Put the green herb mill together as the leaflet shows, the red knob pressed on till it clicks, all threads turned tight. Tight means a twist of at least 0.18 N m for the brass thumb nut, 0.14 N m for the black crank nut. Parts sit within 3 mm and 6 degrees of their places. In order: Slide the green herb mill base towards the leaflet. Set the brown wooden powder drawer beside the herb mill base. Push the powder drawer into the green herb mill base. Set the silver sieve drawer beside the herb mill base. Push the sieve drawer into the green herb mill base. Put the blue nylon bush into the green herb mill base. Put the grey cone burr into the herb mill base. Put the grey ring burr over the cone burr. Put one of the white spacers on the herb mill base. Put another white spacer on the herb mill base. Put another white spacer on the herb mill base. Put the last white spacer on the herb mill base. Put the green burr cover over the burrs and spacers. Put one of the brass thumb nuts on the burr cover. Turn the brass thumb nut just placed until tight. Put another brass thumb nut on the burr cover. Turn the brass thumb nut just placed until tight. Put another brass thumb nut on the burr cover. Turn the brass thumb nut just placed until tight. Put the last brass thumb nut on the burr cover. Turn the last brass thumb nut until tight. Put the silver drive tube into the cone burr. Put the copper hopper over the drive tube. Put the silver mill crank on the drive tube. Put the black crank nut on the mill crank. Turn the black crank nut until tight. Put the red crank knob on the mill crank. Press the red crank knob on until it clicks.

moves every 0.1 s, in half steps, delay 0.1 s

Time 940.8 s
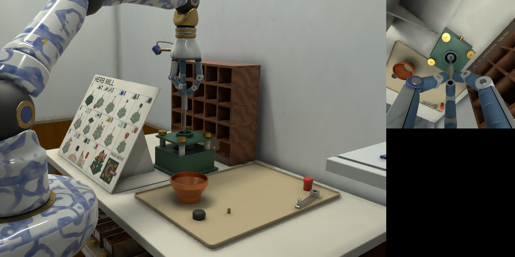C513 R494536532500600500573500568009t500487645i511506645m489506645e439475472

hold
R500498500
hold
R500504500
R500528500
R500550500
R500562500
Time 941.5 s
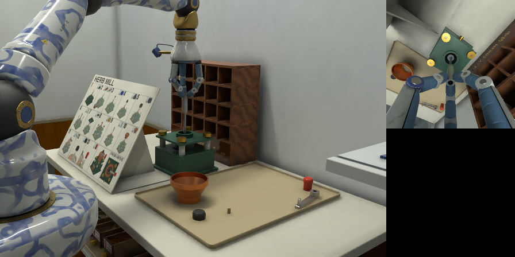C513 R494539532500600500573500568009t500487645i511506645m489506645e439475473

R498564499m520488486
R498560499
R500548500
R499526502
hold
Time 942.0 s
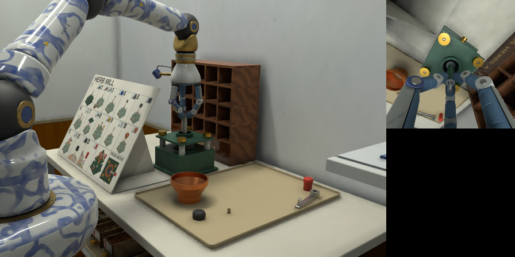C513 R494554532499600500573500568009t500487645i511506645m489506645e438477475

R498498499
Rt500518489i478486484m521488486
hold
Rt500513493i484490490m516491491
Rt500504499i495497498m505497498
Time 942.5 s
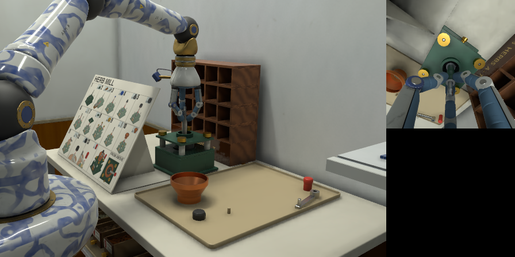C513 R494555532500600500573500568009t500487645i511507645m489506645e438478475

R500498500t500499500i501500500m500500499
R500496500t500499500i501500500m499500500
R500490500t500498499i502500499m499501499e495502503
R500464500t500498499i502500499m499501499
R503438495t500493500i506503500m494504500
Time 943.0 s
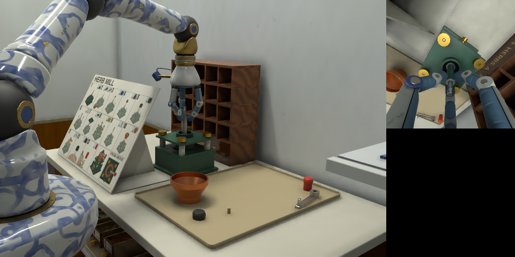C513 R494554532500600500573500568014t500485646i513508646m486507646e438478475

R521414477t500487501i511507501m489507500
R537408454t500483501i515509501m485509501
R547424426t500482501i517510501m484510501
R545454402t500482501i517510501m483510501
R534496387t500482500i517509500m484510500
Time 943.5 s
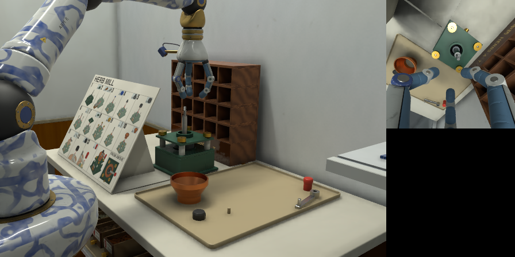C513 R500535523500600500573500568050t500466646i528516646m472516646e440471468

R519532383t500482500i516509500m484510500e480456451
R501560387t500487500i513507500m487508500
R488574397i508505500
R480582404
R476584411
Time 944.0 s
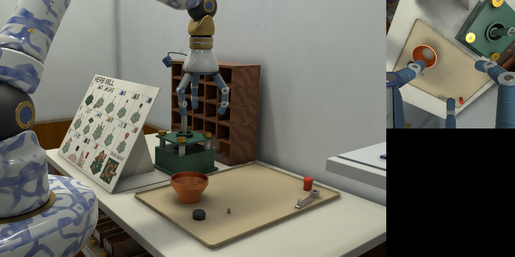C513 R504544495500600501573500568099t500442647i549528647m450529647e436460455

R478578420
R481568433
R484550450
R488532466
R495518480
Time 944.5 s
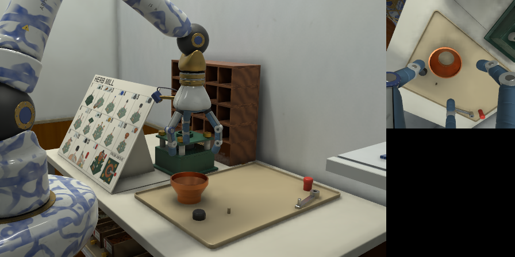C513 R500563476500600500573500568101t500441647i551529647m449530647e436456449

R499510489
hold
hold
R500500500
hold
R500506500
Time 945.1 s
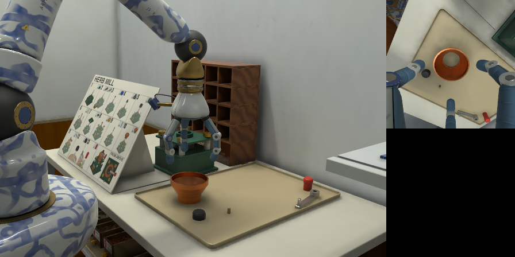C513 R499566473500600500573500568101t500441647i551529647m449530647e436456449

R499524502
R501544502
R501556502e518524534
R500558500
R500550500
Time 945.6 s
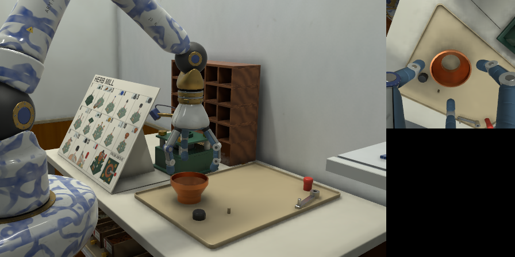C513 R499574473500600500573500568101t500441647i551529647m449530647e439460453

R500538500
R500520500
R500506500
hold
hold
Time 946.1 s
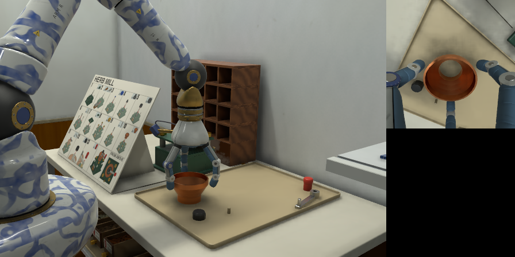C513 R499582473500600500573500568101t500441647i551529647m449530647e442463457

Rt500505500i498499500m502498500
Rt500507500i496498500m503498500
Rm504498500
Rt500502500i496498500m504498500
Rt500496500i500499500m501500500
R500500500t500511499i482489498m518489498
Rt500530494i461477488m539477488
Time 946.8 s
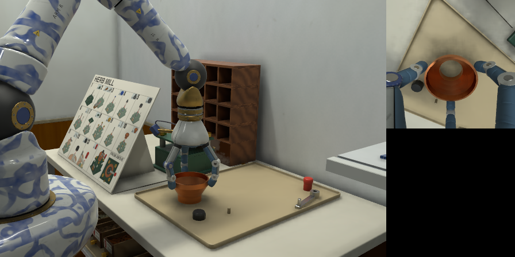C513 R499582473500600500573500568092t500446647i547527647m453527647e442463457

Rt500545485i446469472m553469472
R500492500t500538489i453474479m546474480
R499468504t500530493i461478486m538479487
R498440514t500523496i469481491m531483492
R498414532t500515498i478486495m522488496
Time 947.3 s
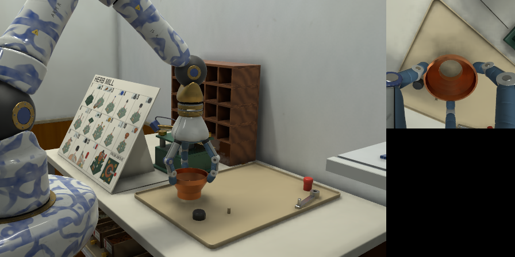C513 R499578474500600500573500568086t500449646i544526647m456525646e441462456

R497396549t500508500i487492499m513493499
R497388557t500504500i492496499m507497499
R497386559t500502500i494498500m504498500
R496386561t500502500i496498500m503499500e478492496
R496386561t500504500i493496500m506497500
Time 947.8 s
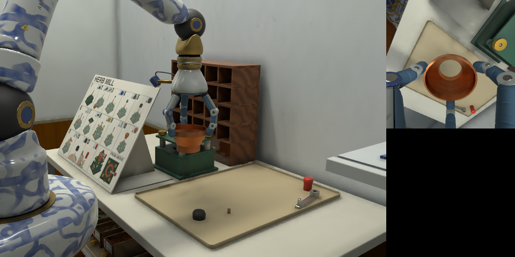C513 R498550487500600500573500568089t500447646i545526647m455526647e433456450

R496390563t500508500i488493499m512494499
R496394569t500513499i483490498m517491498
R496412586
R492436606t500511499i485492498m514493498
R490466622t500508500i488493499m511495499
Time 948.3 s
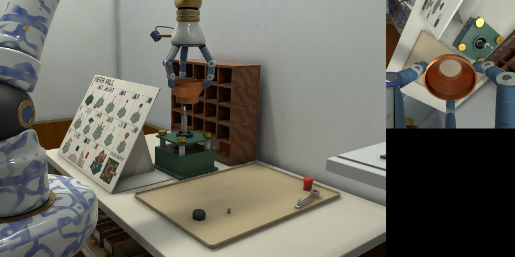C513 R496524506500600500573500568087t500447647i545525647m456525647e432458454

R492496624t500506500i490495499m508496499
R492534606t500504500i492496499m507497499
R495564579502498501500t500506499i492495499
R496582545t500508500i489493499m511495499
R500590516t500509500i487492499m512494499e487518519
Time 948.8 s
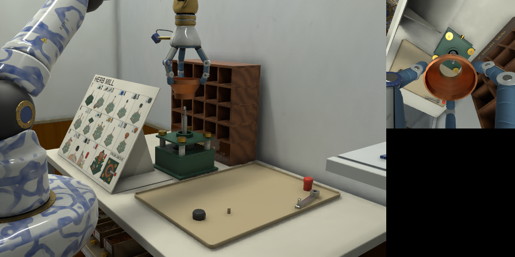C513 R494529532500600499573501569088t500447647i545525647m455526647e440473471

R500588500t500508500i488493499m511494499
R500582500t500507499i489494499m510495499
R500564500m509495499
R500546500
R498526499t500506500i490494499
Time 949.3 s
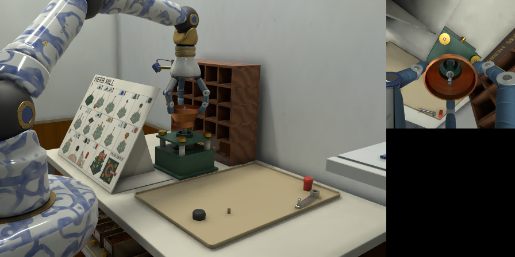C513 R494550532500600500573500569088t500447646i545525647m455526647e438477475

R501514498t500505500i491495499m508496499
Ri492496499m507497500
Ri492495499
R500498500t500507500i490495499m508496500
Rt500508500i489494499m510495499
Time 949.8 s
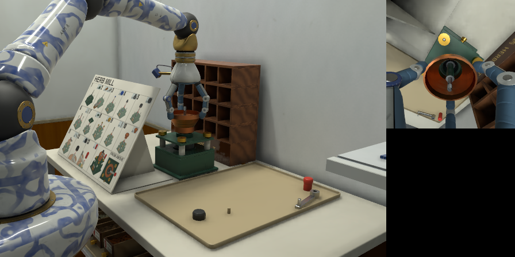C513 R494553532500600500573500569088t500447647i545525647m455526647e438477475

R500500500i489493499m511495499
R500502500
R500504500m510495499
R501508498i490494499m509495499
R501510498
R500510500
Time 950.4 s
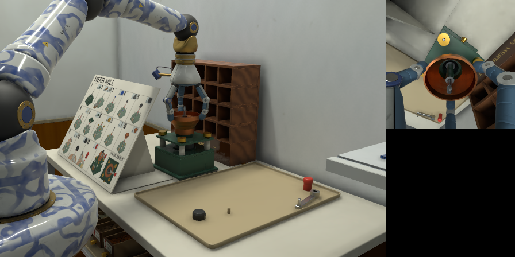C513 R494554532500600500573500569088t500447647i545525647m455526647e438478475

R500510500
R500510500
R500508500
R500504500t500506499m508496499
hold
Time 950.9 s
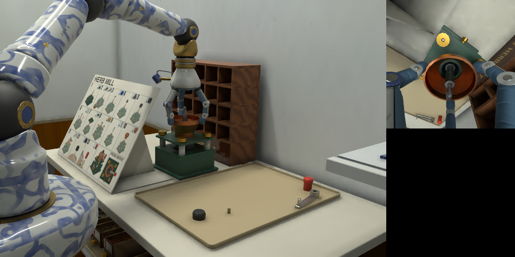C513 R494557532500600500573500569088t500447647i545525647m455526647e438478476

hold
Rt500506500i491495499
Rt500505501i492496500m506497500
Rt500503500i495497500m504498500
Rt500501500i499499500m501500500
R500498500t500499499i501500500m499500500
R500496500t500499500i501501500m499501500
R501486498t500498500i502501500m498501500
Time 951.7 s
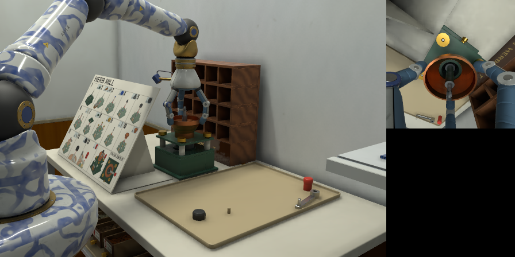C513 R494557532500600500573500569091t500445646i547526647m454526647e438479476

R503460497t500497500i502501500m498501500
R518446488501494498500t500497500i503502500m497502500
R548456469501480496500m497502500
R563474459501474496500
R543488472i501501500
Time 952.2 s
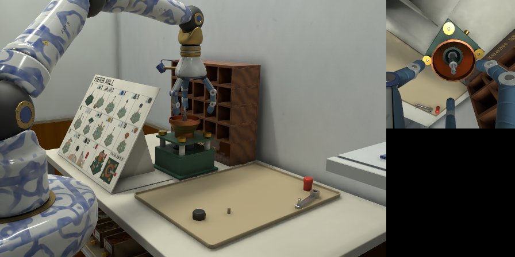C513 R501548528502600501566498575098t500442646i550528647m451528647e440476473

R513496491500494500500
hold
hold
R525508484501490498500t500506500i496498500m504498500
R552518466499480496500t500511500i491496500m509495500e522506496
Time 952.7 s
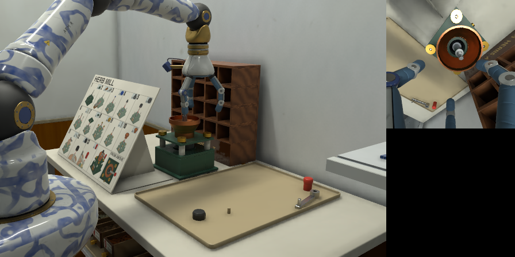C513 R504547526502600501562498578099t500442646i550528647m450528647e443475471

R580528449499470496500t500512500i490495500m510494500e538510491
R595532440502464494500i490494500m510494500e550512484
R603534432502460494500t500507500i490494500m510494500e558514478
R606536429500458492500t500510500i490494500m511494500
R607536431498456491500t500512500i489494500m511494500
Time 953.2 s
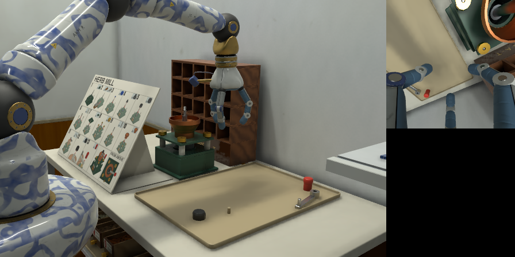C513 R527555512506600503536495593067t500457647i536521647m465520647e454478468

R607536431498456491500t500512500i489494500m511494500
R607534431498458491500t500512500i490494500m506496500
R607536431498458491500t500505500i495497500m505497500
R608536430498458491500t500505500i496498500m504498500
R607536431498458491500t500508497i489493495m512493495
